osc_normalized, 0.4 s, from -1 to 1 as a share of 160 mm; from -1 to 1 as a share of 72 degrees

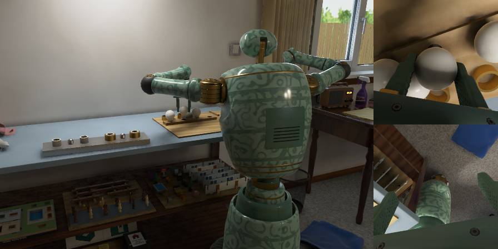R 459 -369 171, 0 1 -100, -33 -94 -1, 110. L 524 247 82, 0 -1 -100, 41 91 -1, 51. Base. Camera -1203 734 522, 92 -27 -28, -28 -96 1

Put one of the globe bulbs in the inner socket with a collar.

[0.000, 0.000, 0.000, 0.000, 0.000, 0.000, -1.00, -0.167, 0.269, 0.443, 0.004, 0.001, 0.268, 0.24, 0.000, 0.000, 0.000]
